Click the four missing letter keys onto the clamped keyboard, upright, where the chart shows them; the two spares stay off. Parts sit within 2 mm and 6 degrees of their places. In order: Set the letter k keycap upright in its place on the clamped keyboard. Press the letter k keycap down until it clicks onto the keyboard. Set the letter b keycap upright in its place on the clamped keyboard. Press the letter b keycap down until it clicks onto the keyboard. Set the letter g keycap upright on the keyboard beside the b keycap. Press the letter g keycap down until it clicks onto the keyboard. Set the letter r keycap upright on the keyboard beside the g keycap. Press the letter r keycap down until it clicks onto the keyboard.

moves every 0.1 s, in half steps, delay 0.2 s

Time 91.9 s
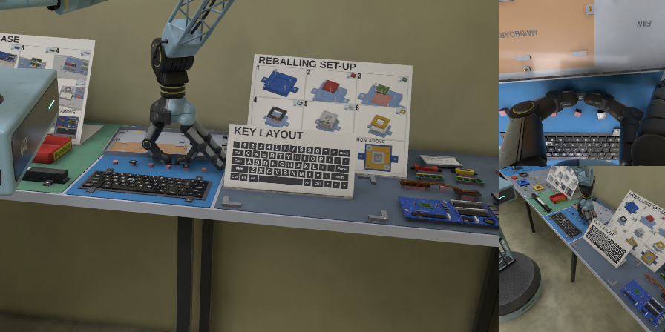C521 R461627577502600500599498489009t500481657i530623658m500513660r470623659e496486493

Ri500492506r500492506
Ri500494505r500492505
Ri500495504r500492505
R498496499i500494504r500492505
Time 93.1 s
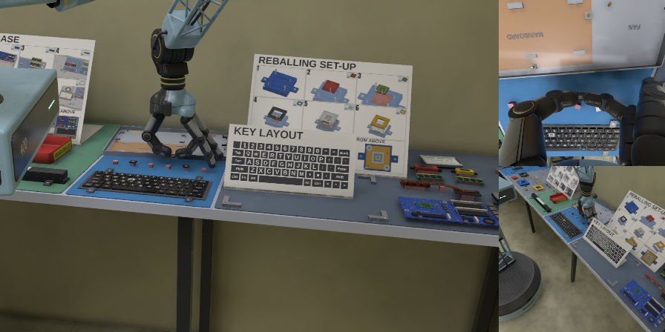C521 R461622577502600500599498489009t500481658i530610669m500513660r470601673e496483492

R500498500i500501499r500504498
hold
Rr500504498
Ri500502499r500504498
Ri500502499r500504498
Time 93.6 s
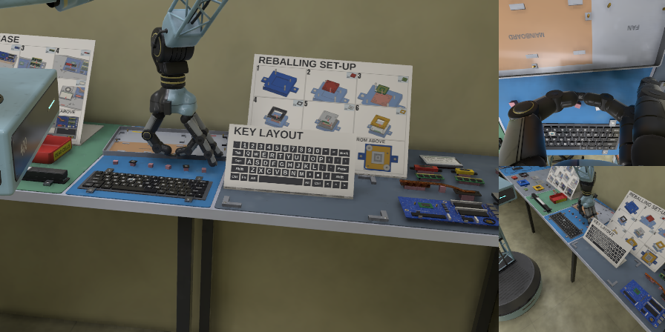C521 R461621577502600500599498489009t500481658i530608671m500513660r470605672e496483492

Rr500504497
Ri500501499r500504497
Rr500504497
hold
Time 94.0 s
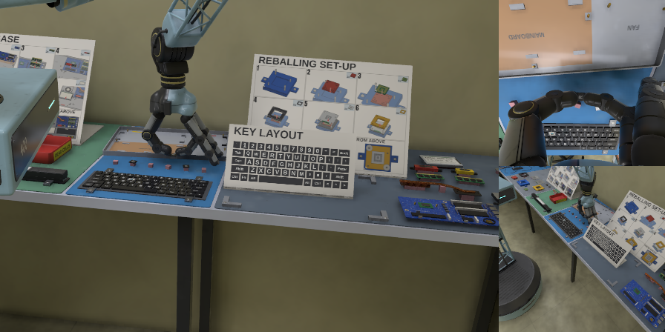C521 R461621577502600500599498489009t500481658i530608670m500513660r470609669e496483492

hold
R494486492507508498500i500505497r500511492
R490472484516518497500
R487460475523526495500r500509493
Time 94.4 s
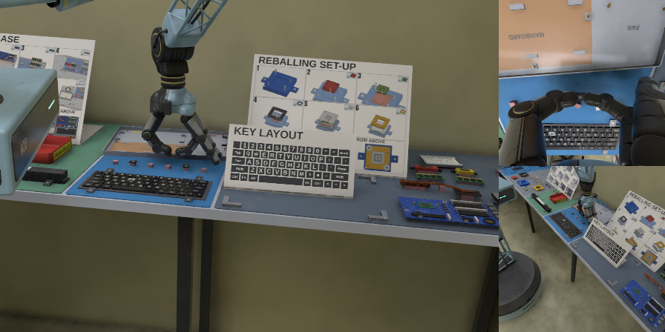C521 R460621577503600501599498486009t500481658i530606671m500513660r470614666e496481491

R484454472527532496500i500504497r500504496
R482454471528532499500i500505496r500504496
R482456471527528500500i500506496r500504496
R484458472527528500500e500456456
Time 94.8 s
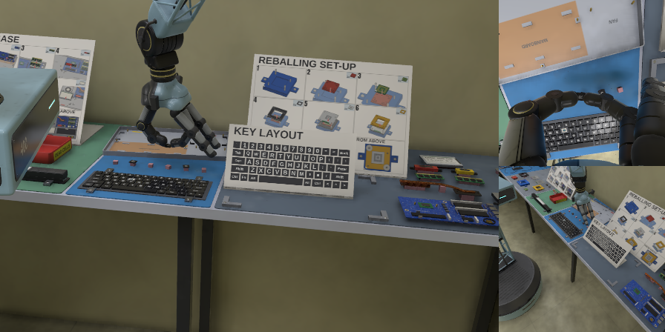C521 R457611572508598519594499465009t500481658i530612667m500513660r470623659e492464484

R484458472528530503500e537494438
R485456470530530505500e564528426
R483452469532532506500e568540426
R478450465533534509500e558538431
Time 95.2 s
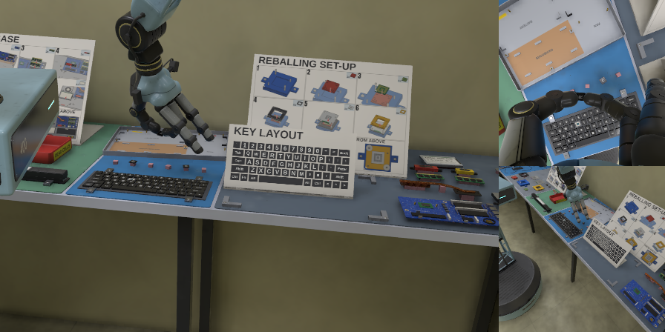C521 R454602566513592536584509447009t500481658i530616664m500513660r470626656e497460472

R472454464529538514500e546534441
R467474460518542521500
R466500462504542527500
R473528468488542530500
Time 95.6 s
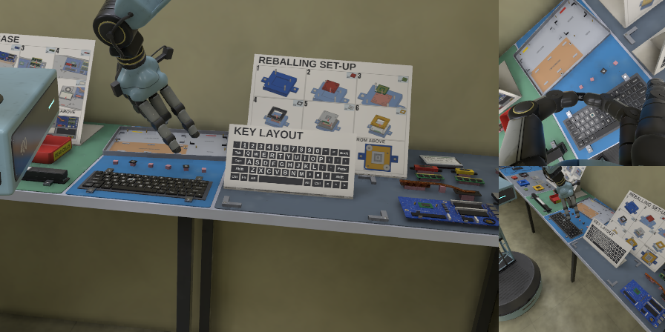C521 R448593558516586549564529429009t500481658i530616664m500513660r470626656e507467460

R479548474476542530500
R483558480470542528500
R487560481467542525500e503550541
R488560479466540520500e503554543
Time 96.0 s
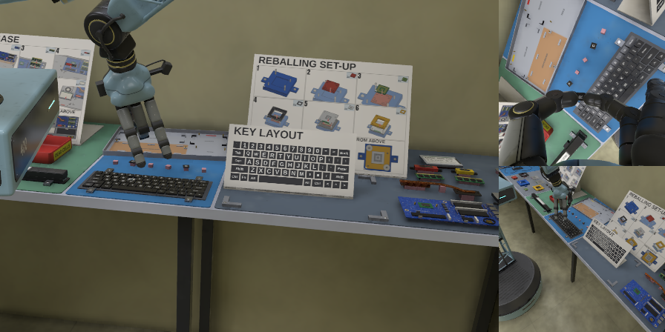C521 R442601552510594533532528410009t500481658i530616664m500513660r470626656e509475464

R489558482469538517500
R490552486472534514500
R494544487475530511500
R493534489480522508500
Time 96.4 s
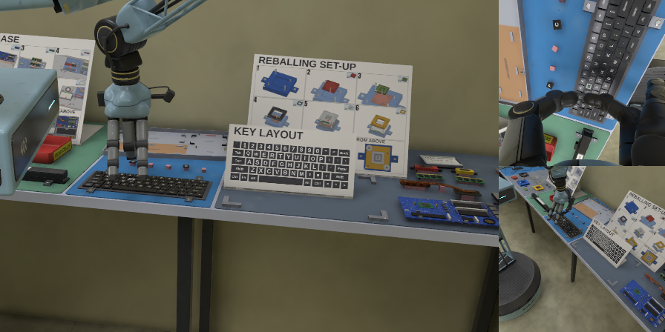C521 R440614548503600509502509400009t500481658i530616664m500513660r470626656e510486472

R494524492486516504500
R497512495491508501500
hold
hold
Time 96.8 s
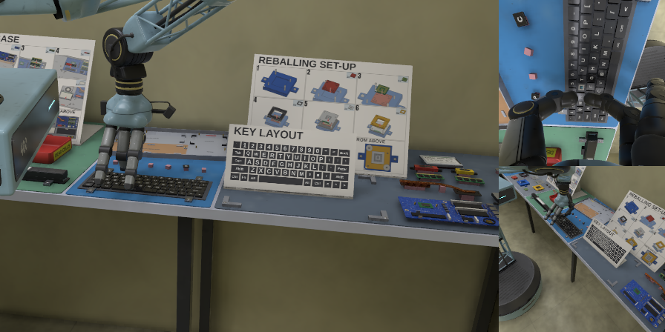C521 R439619546500600498489498401009t500481658i530616664m500513660r470626656e509491476

hold
R502502501
R502506501
R503510499
R503510499
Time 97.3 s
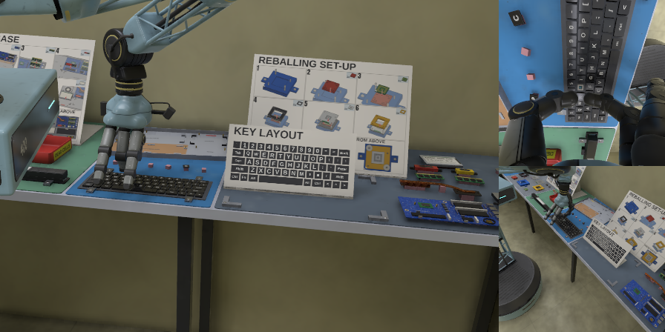C521 R439620546500600497489497401009t500481658i530616664m500513660r470626656e509491477

R502510501
R502510501
R500510500
R501510498
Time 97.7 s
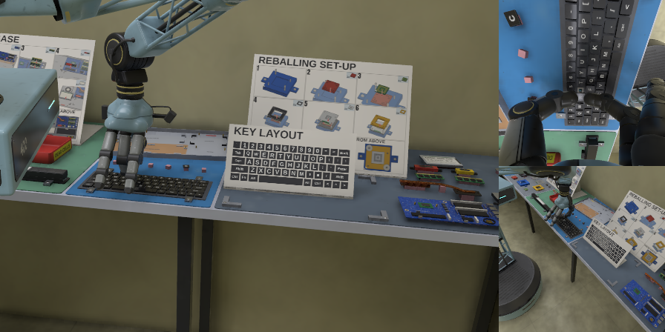C521 R439622546500600497490497401009t500481658i530616664m500513660r470626656e509493477

R501510498
R500510500
R500508500
R500506500
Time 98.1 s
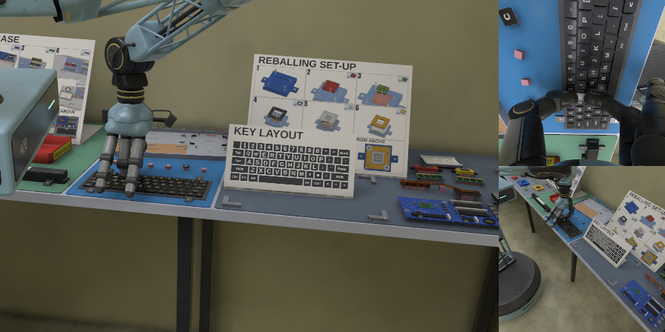C521 R439624546500600497490497401009t500481658i530616664m500513660r470626656e509494478

R500504500503500499500
R500504500
R500500500500500500500i500507494
hold
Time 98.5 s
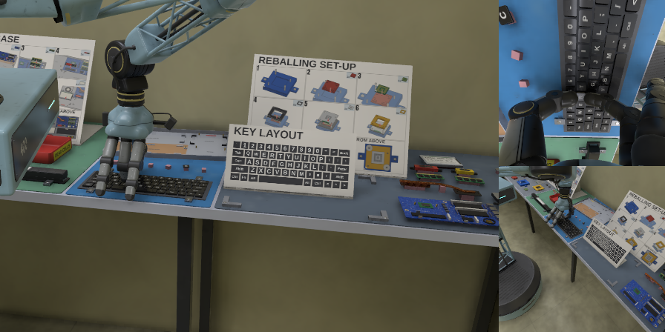C521 R439625546500600498490498401009t500482658i530616664m500513660r470626656e509495478

Ri500507494
Ri500505495
hold
hold
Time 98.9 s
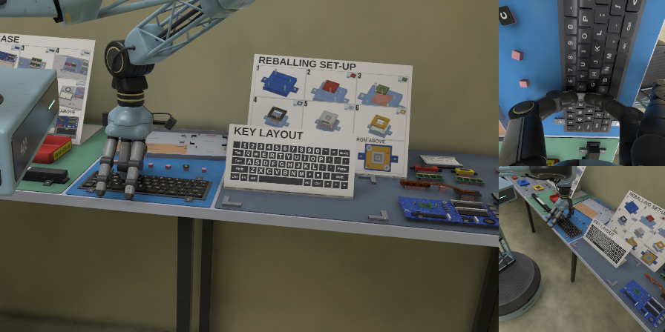C521 R439625546500600498490498401009t500482658i530623658m500513660r470626656e509495478

Rt500502499i500501499m500497498
R499500497t500501500i500499501m500499500
Rt500499500m500501500
R500500500
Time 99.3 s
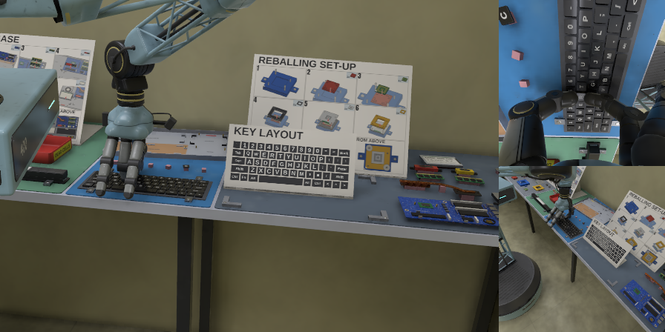C521 R439625546500600498490498401009t500482658i530626656m500513660r470626656e509495478

R500500500t500498500m500502500
Rt500498500m500502500
Rt500496500m500503500
Rt500496500
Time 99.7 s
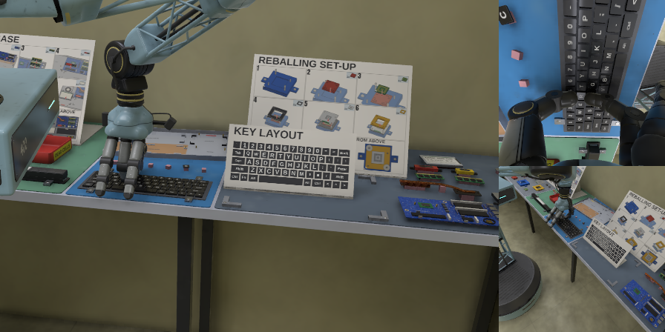C521 R439625546500600498490498401011t500480658i530624657m500515660r470626656e509495478

Rt500498500
hold
R500498500
R500494500
R499492497t500501500m500502500
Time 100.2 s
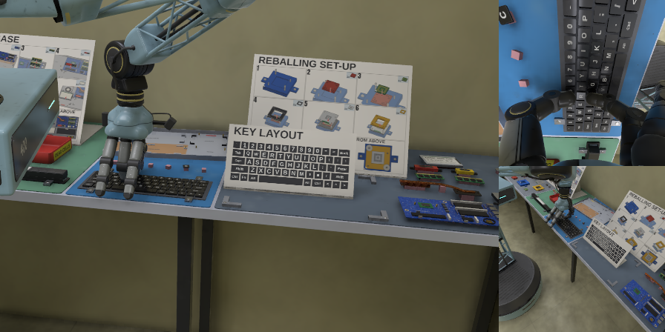C521 R439625546500600498490498401016t500478658i530624657m500517660r470626656e509494478

R499494489498500499500t500502500r500499501
R500496481496500501500m500501500
R499500477496500501500
R498502480
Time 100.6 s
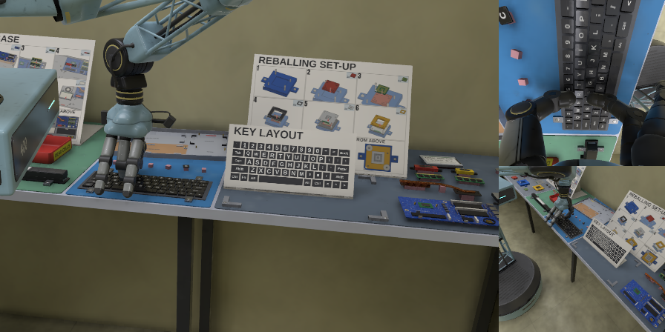C521 R439624543500600496490496401017t500479658i530624657m500519660r470625656e509493477

R499506489498500499500
R499508496
R500508500
R500508500
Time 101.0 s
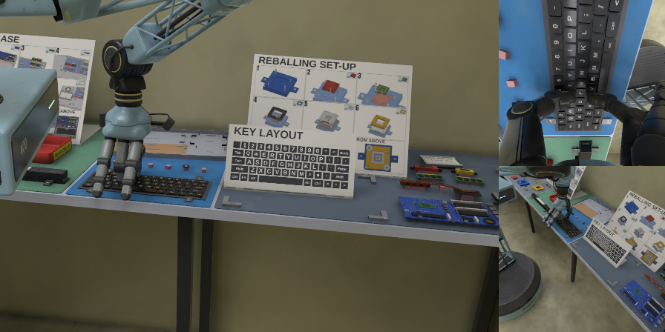C521 R439625541500600495490495401016t500480657i530624657m500518660r470625657e510493477

hold
R501510498t500499502
hold
R499510497t500499503
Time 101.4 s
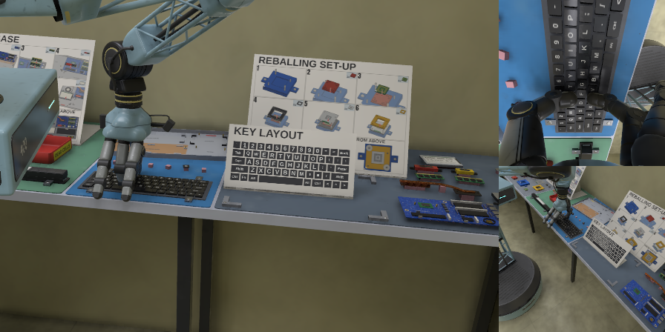C521 R439626541500600495490495401015t500480656i530624657m500518660r470625657e510494477

Rt500499503
R499506497
R499496497
R499480497t500498504
R501458498
